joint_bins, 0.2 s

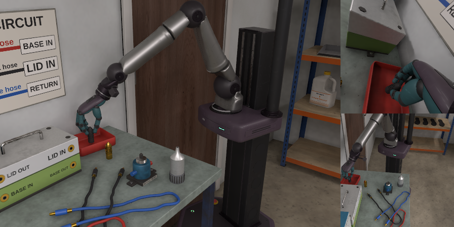R joints 6 32 -7 93 -1 18 6, 638 -104 62, 0 0 -100, 96 -28 0, 14, tips 15 32 124, 21 61 125, 4 61 126, -13 56 121, -28 57 109. Torso joints 614. Base. Camera 1002 992 582, -51 -78 -37, -84 55 0

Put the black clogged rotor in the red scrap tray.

128 130 128 129 128 125 128 0 128 126 129 129 129 128 128 129 129 128 128 128 128 128 128 128 128 128 128
